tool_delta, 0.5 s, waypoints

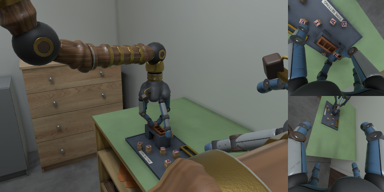R 219 210 324, -5 64 77, 100 3 4, 195, tips 0 -110 179, 109 0 179, 0 109 179, -109 0 179. L 38 416 850, 0 100 1, -92 0 -39, 10, tips 0 14 179, 116 0 177, 0 -16 179, -115 0 177. Camera 508, -1 34 94, 100 1 0

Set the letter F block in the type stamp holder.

R500500500500500500500 L500501501500500499511t500507500i507500497m500493500r492500496
